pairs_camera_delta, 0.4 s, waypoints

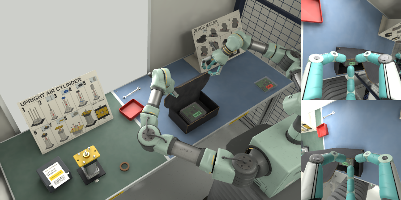R 313 -166 1618, -53 58 62, 85 34 41, 26, tips 0 -21 133, 18 10 133, -18 10 133. L 92 -48 1508, 19 21 96, 14 -97 19, 26, tips 0 21 133, 19 -10 132, -18 -10 132. Base. Camera 1318, 2 -67 -75

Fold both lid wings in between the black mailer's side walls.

R: position x=-3 y=+32 z=+36 rotation rx=+0.2 ry=-0.5 rz=-0.5 grip=-1 thumb thumb_x=+0 thumb_y=+0 thumb_z=+0 index index_x=-1 index_y=+0 index_z=+0 middle middle_x=+0 middle_y=+0 middle_z=+0 | L: position x=+0 y=+32 z=+34 rotation rx=+0.1 ry=-0.4 rz=-0.3 grip=-1 thumb thumb_x=+0 thumb_y=+0 thumb_z=-1 index index_x=+0 index_y=+0 index_z=+0 middle middle_x=+0 middle_y=+0 middle_z=+0
